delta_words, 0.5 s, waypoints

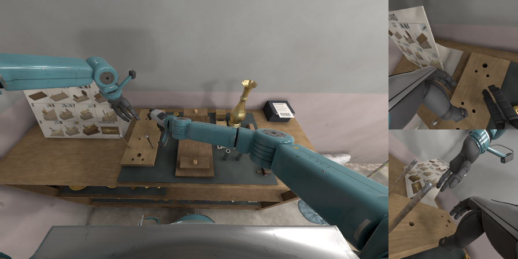R -185 482 413, -34 87 35, -61 -49 63, 60, tips 15 9 125, 24 84 126, 6 84 125. L -275 423 395, 42 89 -18, 80 -46 -39, 59, tips 15 -9 124, 24 -84 125, 6 -84 125. Base. Head 0 52. Camera 578, 0 79 61, 100 0 0

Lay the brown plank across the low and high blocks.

R left 1 down 7 away 1 tipaway 0 close 1t500500500i500500500m500500500 L left 27 down 64 near 8 tipnear 2 ccw 15 tipright 2 open 1t500500500i500500500m500500500 B500500500
